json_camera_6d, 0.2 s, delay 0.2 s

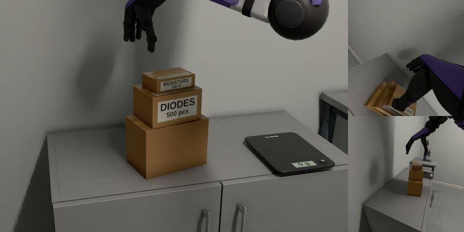R -81 -173 1054, -2 93 37, -53 -33 78, 93, tips 14 -7 122, 21 101 120, 4 102 123, -13 102 119, -28 99 100. Camera 559, 2 -93 -37
{"arm": {"position": [-0.081, -0.173, 1.054], "rotation": [-0.845, 0.184, -0.502, -0.535, -0.326, 0.780], "gripper": 0.093, "thumb": [0.014, -0.007, 0.122], "index": [0.021, 0.101, 0.120], "middle": [0.004, 0.102, 0.123], "ring": [-0.013, 0.102, 0.119], "little": [-0.028, 0.099, 0.100]}}

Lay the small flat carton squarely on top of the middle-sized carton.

{"arm": {"position": [-0.104, -0.174, 1.045], "rotation": [-0.846, 0.189, -0.499, -0.533, -0.321, 0.783], "gripper": 0.093, "thumb": [0.014, -0.007, 0.122], "index": [0.021, 0.102, 0.119], "middle": [0.004, 0.101, 0.123], "ring": [-0.013, 0.102, 0.119], "little": [-0.029, 0.099, 0.099]}}
